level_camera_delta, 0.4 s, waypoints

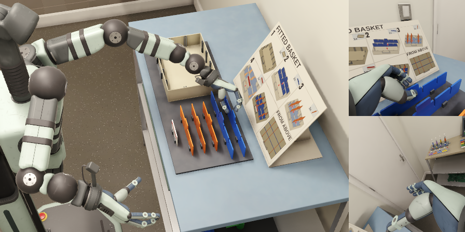R -88 1067 658, 81 26 53, 44 34 -83, 81, tips 13 -10 103, 18 89 104, 3 90 105, -11 90 102. L 171 1338 1180, 17 76 -63, -99 11 -13, 19, tips 12 -24 105, 18 -55 105, 3 -55 105, -10 -55 102. Base. Camera 1432, -2 76 65, 100 2 0

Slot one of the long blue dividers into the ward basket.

R500500500 L503520495500500500489t500494500i500504500m500505500r500506500 B500500500
